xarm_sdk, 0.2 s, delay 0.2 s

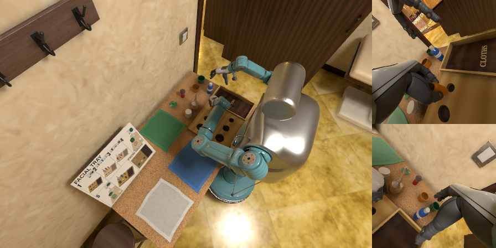R 407 -325 204, 0 0 -100, 100 0 0, 96, tips 15 -12 123, 21 106 124, 4 106 125. L 364 -169 108, 0 0 -100, -73 69 0, 21, tips 15 -28 124, 21 -64 125, 4 -64 125. Base. Camera 198 559 1223, 21 -41 -89, -88 -48 1
right.set_servo_cartesian([407.5, -324.7, 203.8, -180.0, 0.1, 90.0])
right.set_gripper_position(850)
right.move_thumb(15.0, -12.0, 123.1)
right.move_index(21.2, 105.6, 124.3)
right.move_middle(4.0, 106.3, 125.3)
left.set_servo_cartesian([363.7, -168.8, 108.3, 179.8, 0.0, -133.3])
left.set_gripper_position(184)
left.move_thumb(15.3, -28.0, 123.8)
left.move_index(20.6, -63.6, 125.0)
left.move_middle(4.4, -64.0, 125.0)
base.move(0.0, 0.0, 0.0)

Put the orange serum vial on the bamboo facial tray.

right.set_servo_cartesian([407.5, -324.4, 203.9, -180.0, 0.0, 90.0])
left.set_servo_cartesian([362.6, -195.3, 86.3, 180.3, 0.0, -135.3])
left.set_gripper_position(57)
left.move_thumb(16.3, -40.0, 120.8)
left.move_index(20.6, -56.6, 123.0)
left.move_middle(4.7, -58.3, 123.0)
